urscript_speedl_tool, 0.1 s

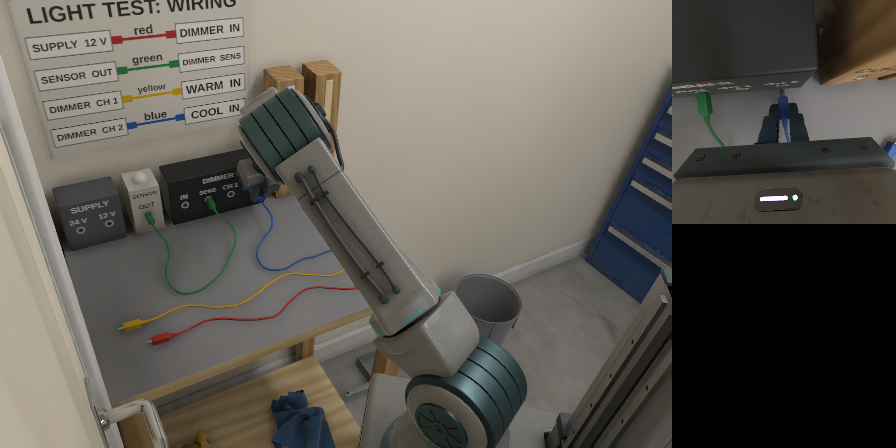R -118 710 985, -20 91 35, 87 0 49, 12. Base. Camera 1616, 5 62 78, 100 -8 0

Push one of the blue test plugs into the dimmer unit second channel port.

speedl(in_tool([0.043, 0.004, 0.026, 0.00, 0.00, 0.00]), a=5)
rq_move(255)
set_base([0.000, 0.000, 0.00])
